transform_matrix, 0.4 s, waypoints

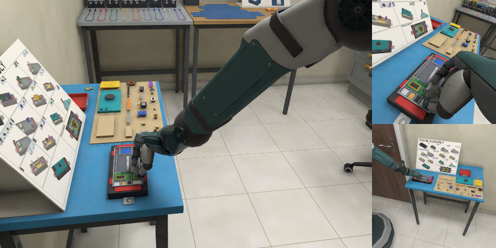R 394 566 42, -19 41 -89, 90 43 1, 5, tips 18 31 107, 18 59 108, 7 44 68. Base. Camera -169 349 542, 84 14 -53, 18 -98 3
matrix: -0.390 0.901 -0.192 0.394 0.803 0.434 0.408 0.566 0.451 0.005 -0.893 0.042; gripper: 0.005; thumb: 0.018 0.031 0.107; index: 0.018 0.059 0.108; middle: 0.007 0.044 0.068
base: 0.000 0.000 0.000

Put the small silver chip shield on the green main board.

matrix: -0.384 0.902 -0.196 0.394 0.804 0.431 0.410 0.565 0.455 0.000 -0.890 0.039; gripper: 0.000; thumb: 0.018 0.034 0.105; index: 0.019 0.055 0.106
